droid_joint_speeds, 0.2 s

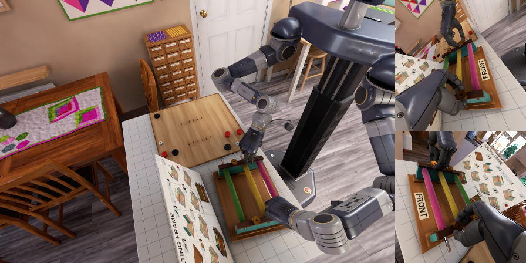R joints 14 69 -86 104 37 -82 65, 441 58 980, 0 0 -100, 92 38 0, 18, tips 15 30 124, 24 63 125, 6 63 125, -10 41 57, -22 41 52. L joints 52 66 -63 64 93 -96 -79, 518 291 980, 0 0 -100, -4 100 0, 18, tips 15 -30 123, 23 -64 125, 6 -62 124, -10 -41 57, -21 -41 52. Torso joints 628. Base. Camera 805 379 1715, -25 -60 -76, -87 49 -10

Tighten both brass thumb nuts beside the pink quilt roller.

[-0.70, -0.04, 0.19, -0.35, -0.31, -1.20, 1.51, 0.97, 0.000, 0.000, 0.000, 0.000, 0.000, 0.000, 0.000, 0.000, 0.000, -0.004, 0.007, -0.005, -0.003, 0.008, -0.008, -0.61, 0.35, -0.11, -0.90, 0.16, -0.77, -1.55, 0.97, 0.000, 0.000, 0.000, 0.000, 0.000, 0.000, 0.000, 0.000, 0.000, 0.000, 0.000, 0.000, 0.000, 0.000, 0.000, 0.000, 0.000, 0.000, 0.00]
